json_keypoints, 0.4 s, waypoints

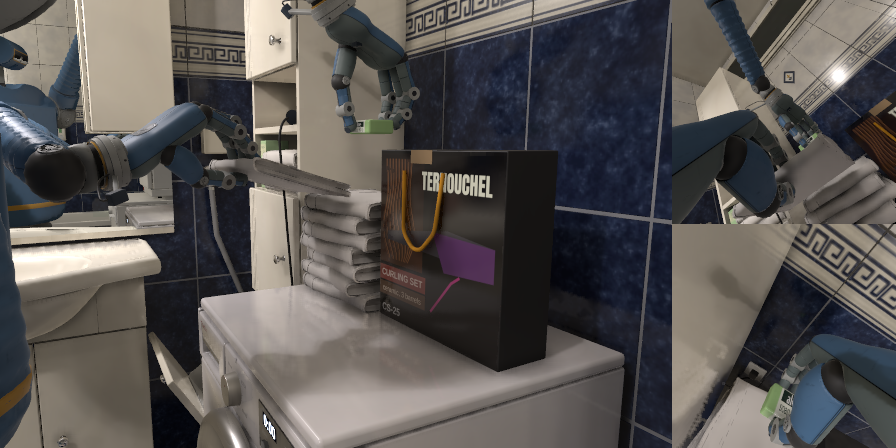R 786 -404 1211, 0 0 -100, 70 -72 0, 53, tips 26 34 198, 37 113 200, 7 112 200, -22 113 193. L 584 -212 1122, 80 -40 -45, -37 26 -89, 18, tips 27 -54 196, 37 -98 200, 7 -97 199, -22 -96 193. Camera -277 -683 1161, 94 31 -15, 31 -95 0
{"right": {"points": [786.0, -404.7, 1331.1, 760.2, -378.2, 1211.3, 811.2, -430.5, 1211.0], "thumb": [26.4, 33.6, 197.7], "index": [37.3, 112.7, 199.5], "middle": [7.3, 112.3, 199.6], "ring": [-21.8, 113.0, 193.4]}, "left": {"points": [487.8, -163.9, 1175.3, 576.6, -207.6, 1104.8, 590.5, -217.4, 1138.6], "thumb": [26.9, -54.0, 196.3], "index": [36.8, -97.8, 199.6], "middle": [6.8, -97.5, 199.1], "ring": [-22.3, -95.6, 193.3]}}

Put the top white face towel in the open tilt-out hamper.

{"right": {"points": [786.3, -404.0, 1331.5, 765.7, -382.8, 1211.5, 806.6, -424.8, 1211.4], "thumb": [26.8, 46.2, 195.8], "index": [37.1, 106.1, 198.3], "middle": [6.8, 107.4, 198.5], "ring": [-21.8, 112.7, 193.5]}, "left": {"points": [611.3, -41.5, 1202.1, 673.0, -62.5, 1100.8, 687.0, -74.4, 1114.3], "thumb": [27.9, -73.7, 190.3], "index": [36.4, -83.2, 194.9], "middle": [7.2, -90.0, 196.0], "ring": [-22.1, -93.0, 192.4]}}
